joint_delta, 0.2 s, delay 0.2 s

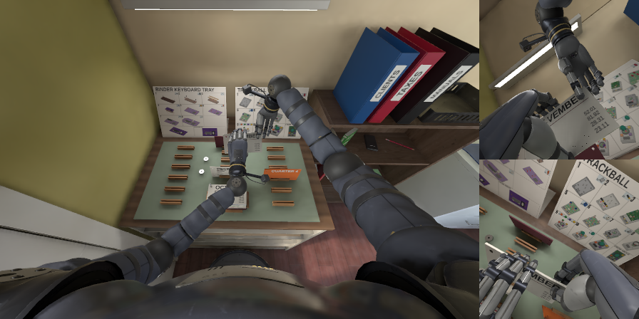R joints 57 12 -41 67 44 -98 40, 608 -78 219, -49 18 -85, 87 -1 -50, 0, tips 15 38 124, 21 53 125, 4 53 125, -12 47 122, -27 49 109. L joints 13 4 -47 89 -80 -44 91, 593 -15 191, 85 -6 -52, -53 -2 -85, 89, tips 15 11 123, 21 -92 125, 4 -93 125, -12 -91 122, -27 -89 109. Torso joints 865. Base. Head 0 54. Camera 123 0 716, 58 0 -81, 0 -100 0

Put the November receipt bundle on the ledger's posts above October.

R507507483499516508507508t500495500i500506500m500505500r500505500l500505500 L500500500500499500501485t499496501i500503500m500500500r500498500l500500500 B500500500
